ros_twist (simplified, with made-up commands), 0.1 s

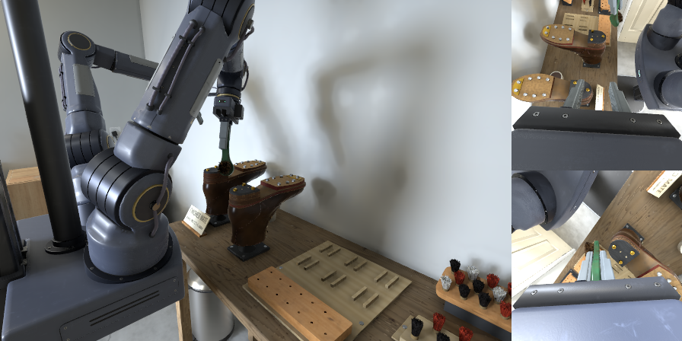R 354 -42 342, -27 -19 -94, 70 64 -33, 10. L 400 229 388, -1 -71 -71, -100 1 0, 42. Base. Camera -43 -671 473, 61 75 -27, 78 -63 0

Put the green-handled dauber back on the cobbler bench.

right_twist: {linear: {x: 0.010, y: 0.003, z: 0.006}, angular: {x: -0.10, y: 0.20, z: -1.20}}
right_gripper: {position: 0.000}
left_twist: {linear: {x: 0.000, y: 0.000, z: 0.000}, angular: {x: 0.00, y: 0.00, z: 0.00}}
left_gripper: {position: 0.042}
cmd_vel: {linear: {x: 0.000, y: 0.000}, angular: {z: 0.00}}
